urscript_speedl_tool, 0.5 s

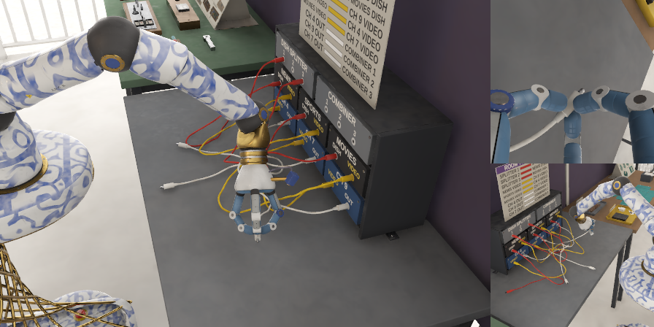R 20 740 725, 4 76 -64, -88 -28 -38, 10, tips 0 -14 132, 9 5 131, -12 7 132. Base. Camera 1628, 0 60 80, 100 1 0

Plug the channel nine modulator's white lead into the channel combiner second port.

speedl(in_tool([0.055, 0.001, -0.146, 0.64, 0.75, -0.66]), a=5)
rq_move(255)
set_thumb([0.000, 0.002, -0.002])
set_index([0.002, 0.001, 0.002])
set_middle([0.000, -0.002, 0.000])
set_base([0.000, 0.000, 0.000])
